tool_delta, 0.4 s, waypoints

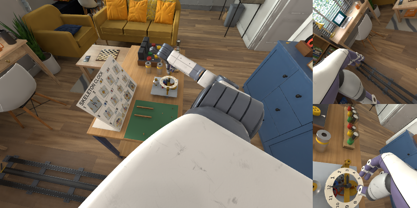R 97 551 661, 0 100 0, 60 0 80, 19, tips 15 30 125, 24 63 125, 6 63 126, -10 40 66, -22 39 60. L -477 245 113, 0 100 0, 78 0 -62, 96, tips 15 12 123, 21 -106 124, 4 -106 125, -13 -107 122, -28 -104 102. Base. Head -52 55. Camera 738, 0 82 57, 100 0 0

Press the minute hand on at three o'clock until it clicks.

done
